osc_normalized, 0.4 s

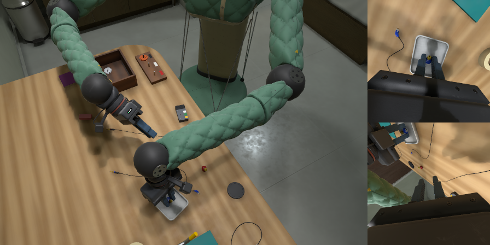R 875 20 883, 5 76 -65, -29 -61 -74, 22. L 1024 141 804, 7 20 -98, 93 -36 0, 15. Camera 1261 279 1592, -54 -20 -82, -36 93 0

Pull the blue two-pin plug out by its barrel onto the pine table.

[0.002, 0.009, -0.002, 0.000, 0.000, 0.002, 0.61, -0.002, 0.008, -0.018, 0.003, 0.002, 0.001, 0.49]
